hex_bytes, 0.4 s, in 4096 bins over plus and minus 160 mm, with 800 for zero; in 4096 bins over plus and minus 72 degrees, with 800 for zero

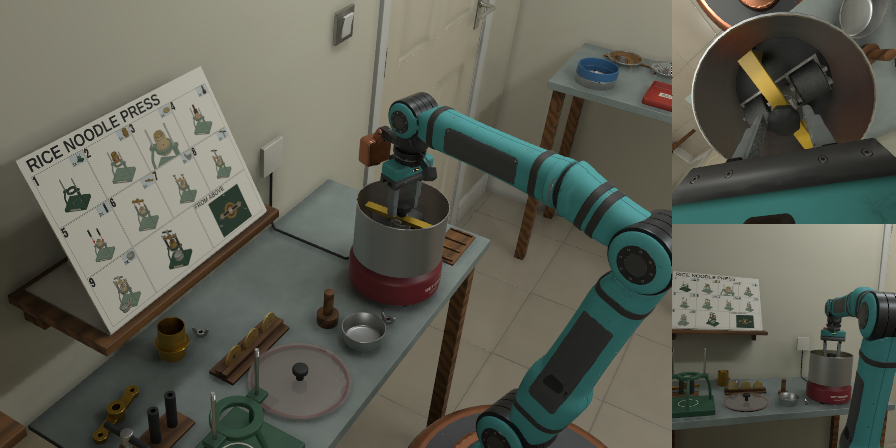R 205 979 1463, 0 100 0, -78 0 -63, 52. Camera 1189, 3 58 82, 100 -6 0

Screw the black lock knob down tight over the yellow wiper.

8008008008048042B8882
